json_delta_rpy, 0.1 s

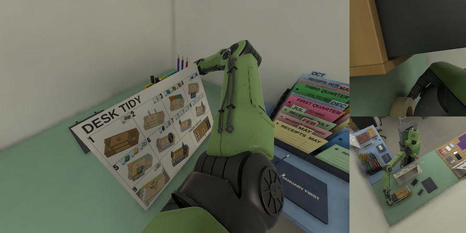R 536 -713 16, 19 -62 -76, 95 30 -1, 28, tips 15 16 124, 15 75 125, 7 44 67, -10 40 59. Base. Head -49 46. Camera 103 -61 439, 46 -52 -72, -75 -66 0

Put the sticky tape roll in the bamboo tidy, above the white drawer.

{"arm": {"position": {"x": 0.0, "y": -0.2, "z": 5.8}, "grip": 0.13}}
